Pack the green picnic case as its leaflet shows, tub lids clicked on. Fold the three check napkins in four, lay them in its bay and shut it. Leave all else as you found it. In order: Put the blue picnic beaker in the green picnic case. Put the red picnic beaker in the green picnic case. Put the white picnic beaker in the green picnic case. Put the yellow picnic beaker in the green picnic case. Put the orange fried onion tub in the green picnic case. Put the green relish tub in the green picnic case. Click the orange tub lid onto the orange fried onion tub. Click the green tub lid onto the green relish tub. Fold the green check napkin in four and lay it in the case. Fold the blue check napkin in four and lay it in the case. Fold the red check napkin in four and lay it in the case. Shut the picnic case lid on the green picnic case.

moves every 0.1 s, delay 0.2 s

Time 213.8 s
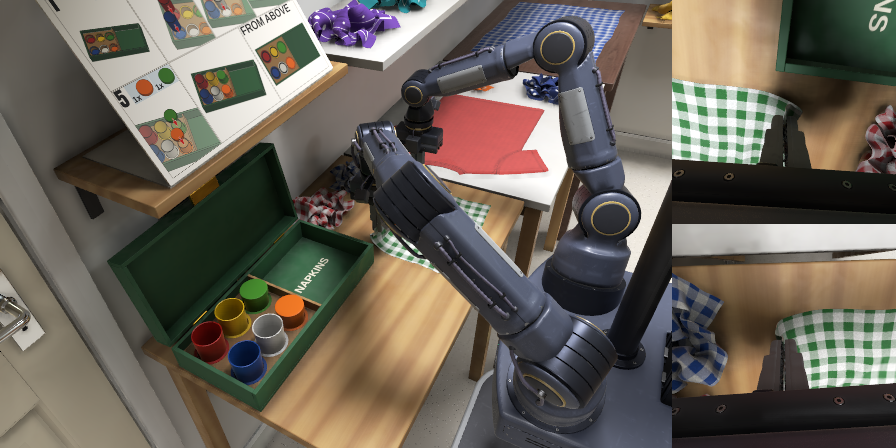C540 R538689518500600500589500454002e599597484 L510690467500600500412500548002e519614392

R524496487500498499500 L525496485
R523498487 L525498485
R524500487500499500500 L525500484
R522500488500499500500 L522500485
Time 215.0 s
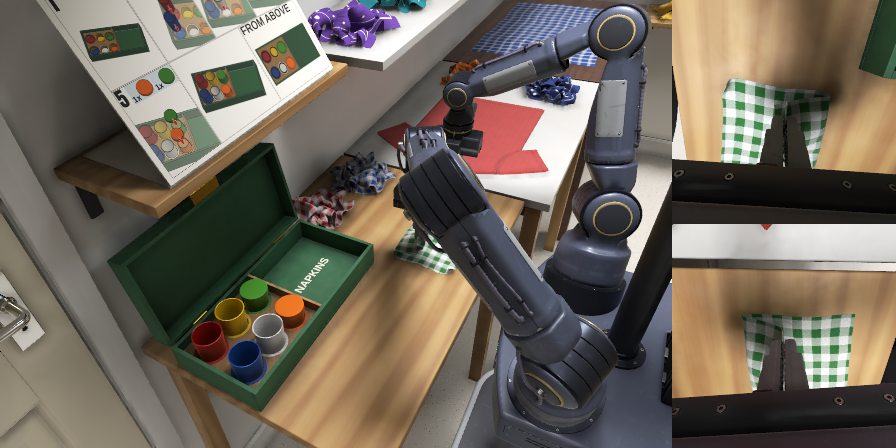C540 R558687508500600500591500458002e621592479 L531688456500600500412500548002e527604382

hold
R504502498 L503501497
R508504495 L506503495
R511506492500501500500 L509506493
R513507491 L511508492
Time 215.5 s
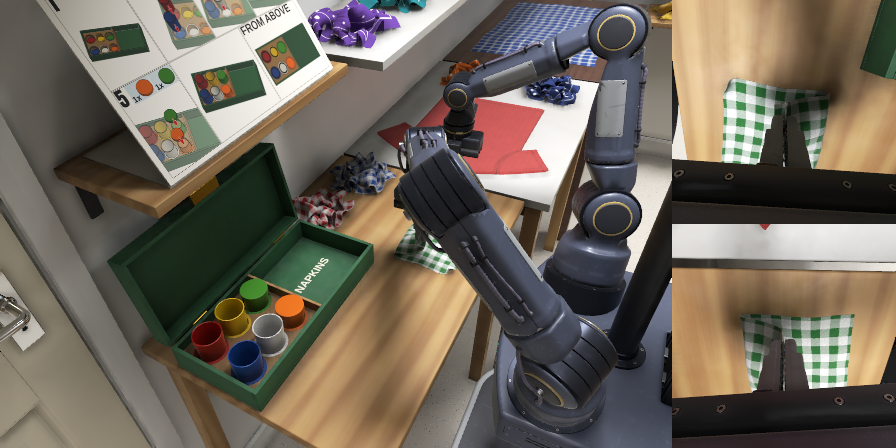C540 R559688508500600500591500458002e621592479 L532689456500600500412500548002e527604382

R514508491501502499500 L512508492e499500499
R515509490 L512508492
R514510490500501500500 L511509492
R513511491500501500500 L512510493
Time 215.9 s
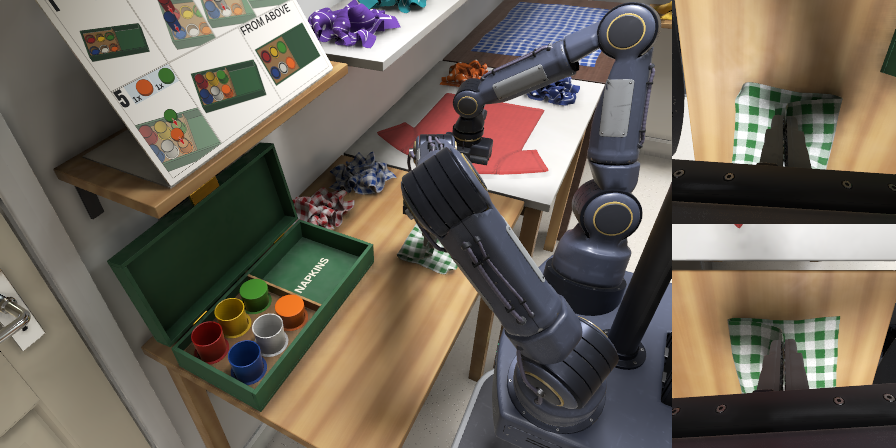C540 R564691505501600500590500456002e625591479 L537692453500600500412500548002e528603382

R513512492 L511512493
R512513492 L510513493
R510513493 L509512493
R508511494 L507510495
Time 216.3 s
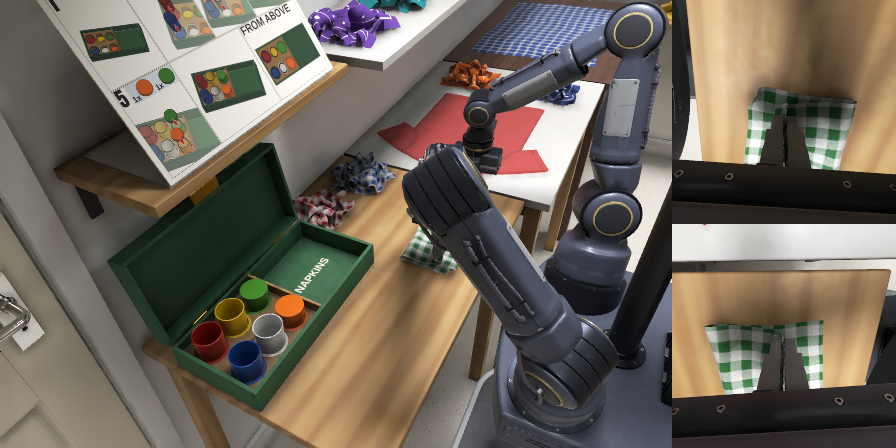C540 R569696502500600500589500455002e627591478 L541697451500600500412500548002e528603382

R506508496 L506508496
R504505497 L504506497
R503502498 L502502498
hold
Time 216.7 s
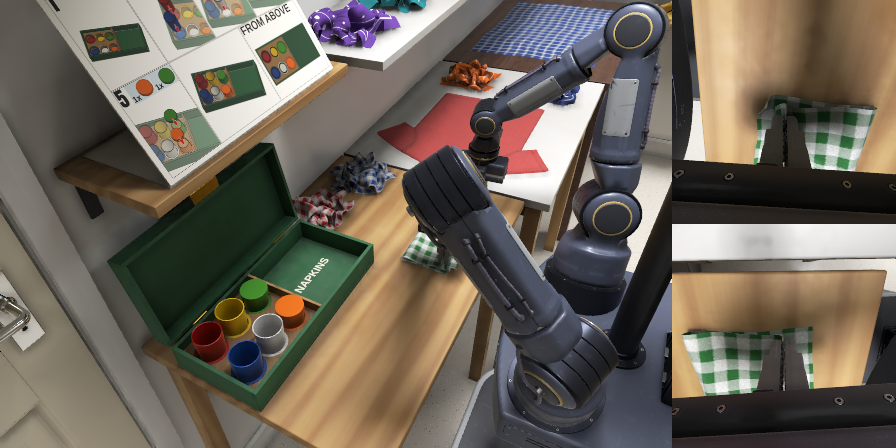C540 R572701500500600500589500455002e628591478 L544701449500600500412500548002e528603383

hold
hold
R500500499500500500528 L500500499500500500528
hold
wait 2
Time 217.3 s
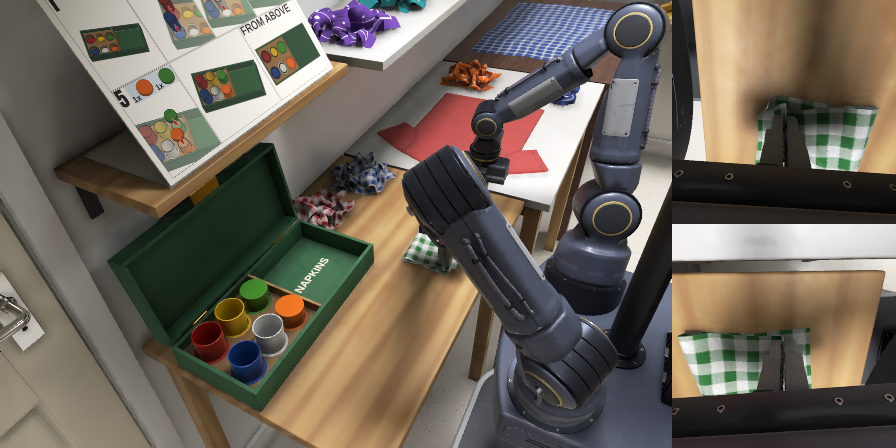C540 R573701500500600500589500455002e628591478 L544701449500600500412500548002e528603383

hold
hold
hold
hold
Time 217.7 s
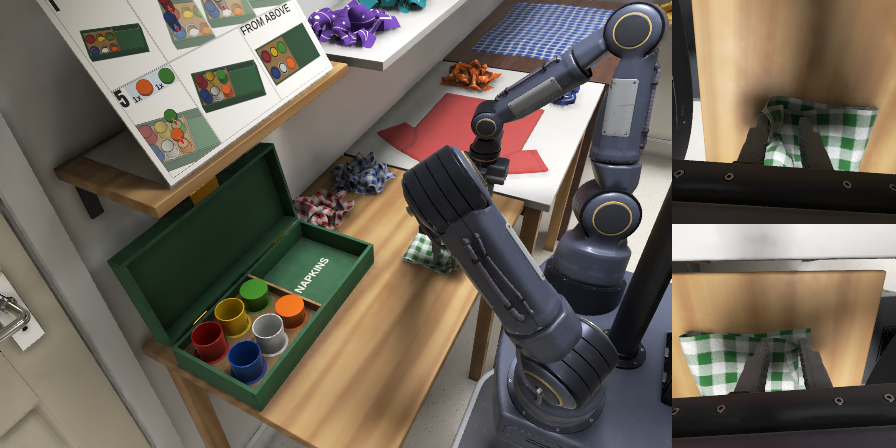C540 R573701500501600500589499455030e628591478 L544701449500600500412500548030e528603383

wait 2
R502493499500500500504 L503494498501500500505
R504487498500500500513 L504487496501500500514
R504480499 L503480495
R502477501500501500522 L500477496500500500522
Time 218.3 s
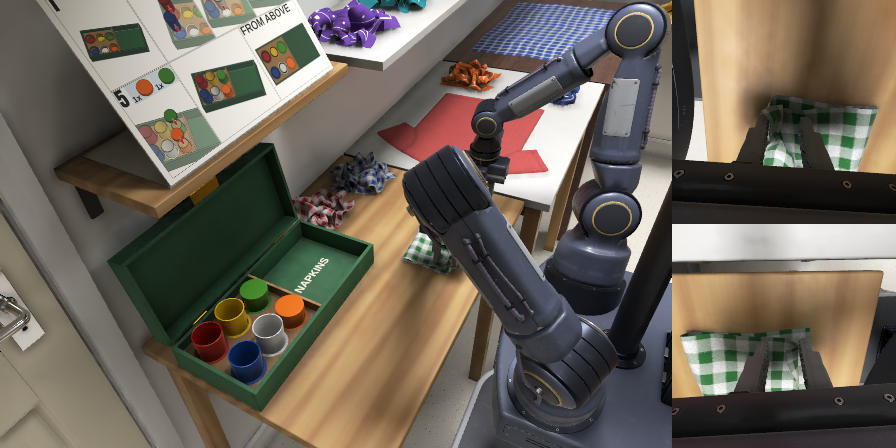C540 R573700500501600500589499455030e628591478 L545700449500600500412500548030e528603383

R497476504 L495476499
R493477507500501500509 L489477501500500500511
R490477509500501501500 L486478501
R490477509500501501507 L486478502500500500506
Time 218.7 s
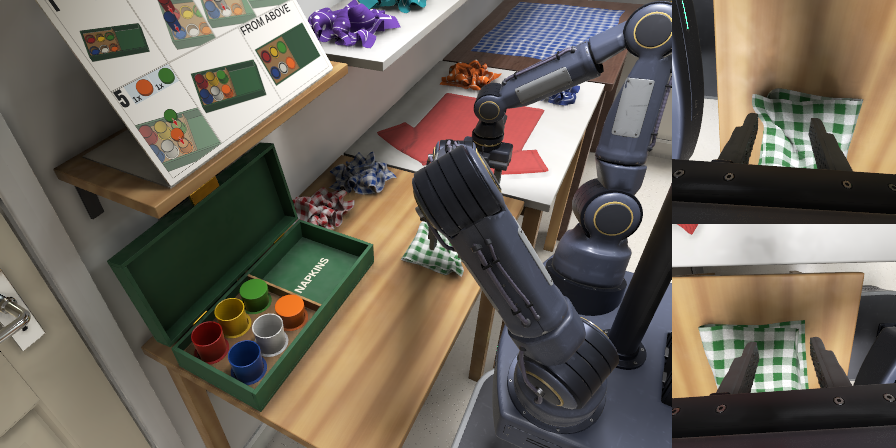C540 R573691501501600500589500454059e635591476 L544691448500600500412500548059e531600378

R491479508500501500500 L488479502
R491482507500502500500 L489482502500500500503
R493486505 L491486500
R496490503 L494490500
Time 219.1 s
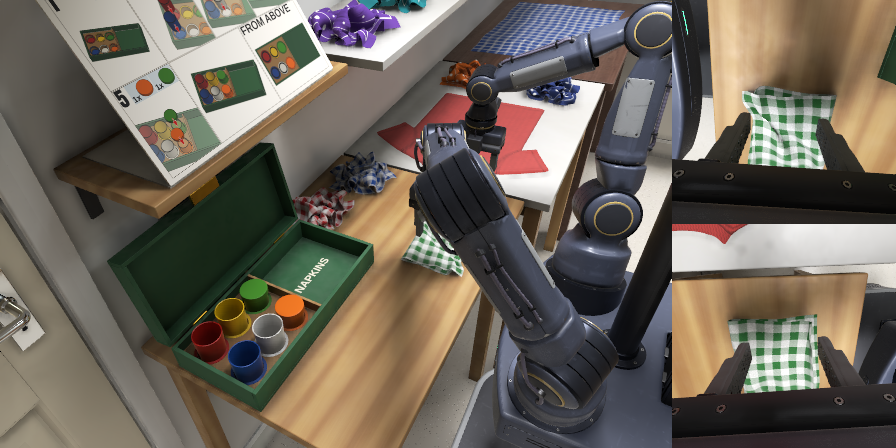C540 R569682504500600500588500453067e635591476 L538682449500600500412500548070e531599375

hold
R500498500501500500503
hold
hold
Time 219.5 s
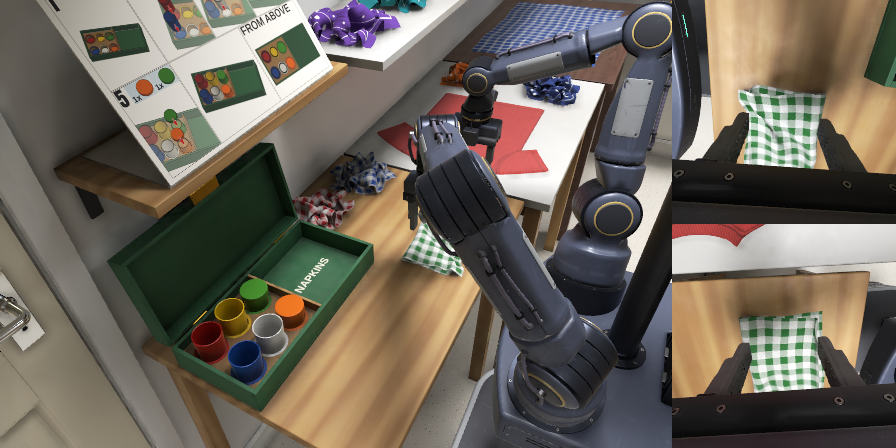C540 R567679506500600500588500452067e634591476 L536679449500600500412500548070e531599373

L500499499
hold
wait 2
R501500501499500500500 L501501499500496500500
R502500502499500500503 L501502500500492500497
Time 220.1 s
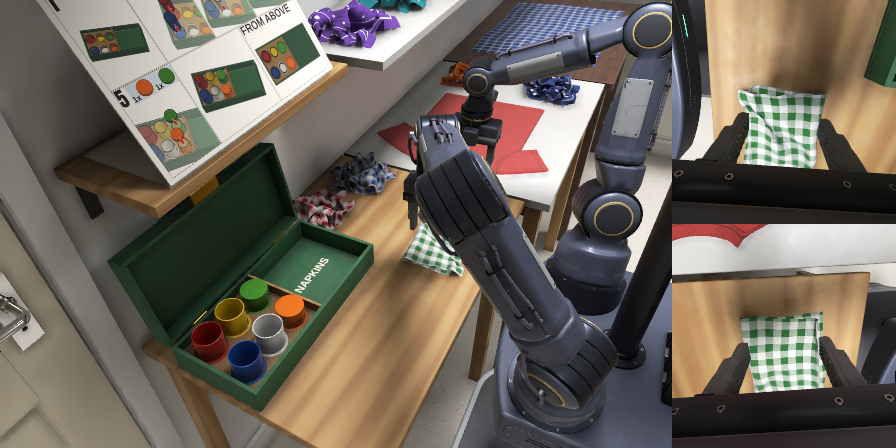C540 R567679506500600500588501452070e634591476 L536679449500600500412500548070e531599373

R502499503499500501500 L501503500500487500500
R502499503498500502500 L501504500501484500500
R502499504 L501505500501483499500
R503499504498500501500 L500505500500482499500
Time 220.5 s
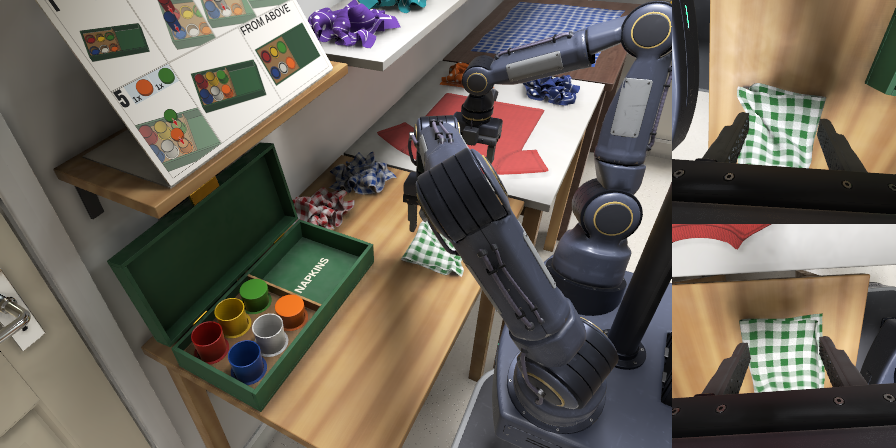C540 R567679507499600499588500452073e634591476 L536680449500600500408500539070e532599374

R503499504498500501500 L500505500500482499496
R503499504498500501504 L501504501501483499494
R503499503498500501500 L501504501501483499500
R503499503498500501500 L501504500500483499500
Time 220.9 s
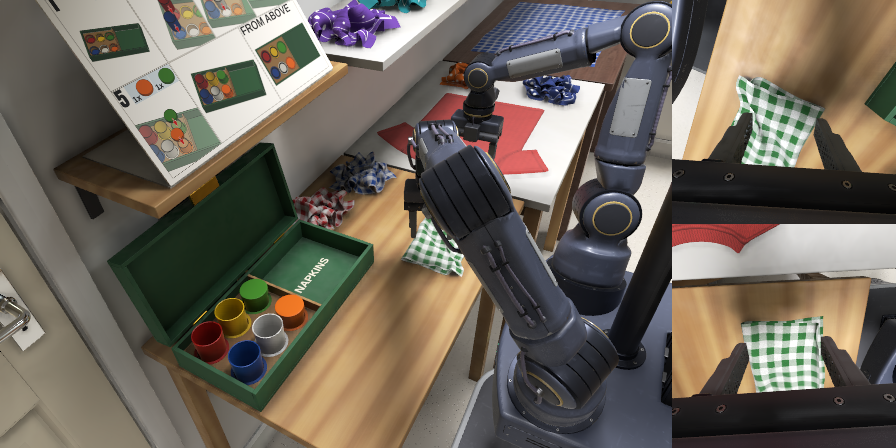C540 R568679509498600496588500452073e634591477 L536682449501600501401501514063e533598375

R503499504498500502500 L501505500500482499500
R502500504498500502503 L500505500500482499496
R502500504498500501500 L500505500500482500500
R503499504498500501500 L501505500500483500500
